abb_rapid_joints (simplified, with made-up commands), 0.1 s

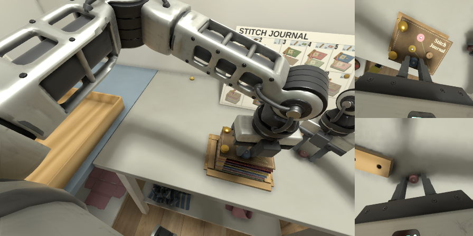R joints 77 38 -87 78 -99 83 70, 519 -219 15, 0 0 -100, -49 -87 0, 38. L joints 103 6 -105 102 -89 78 115, 378 -34 101, 16 5 -99, 33 -94 1, 22. Torso joints 345. Base. Head 25 46. Camera 113 34 439, 63 30 -72, 43 -90 0
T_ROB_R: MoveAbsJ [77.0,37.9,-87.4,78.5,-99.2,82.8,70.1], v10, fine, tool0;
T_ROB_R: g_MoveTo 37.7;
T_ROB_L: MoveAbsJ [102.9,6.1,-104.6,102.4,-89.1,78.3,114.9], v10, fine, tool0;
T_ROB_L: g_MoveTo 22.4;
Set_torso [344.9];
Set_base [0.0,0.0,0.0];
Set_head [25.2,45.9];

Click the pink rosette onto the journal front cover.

T_ROB_R: g_MoveTo 0.0;
T_ROB_L: g_MoveTo 32.4;
Set_base [0.0,-0.1,0.0];
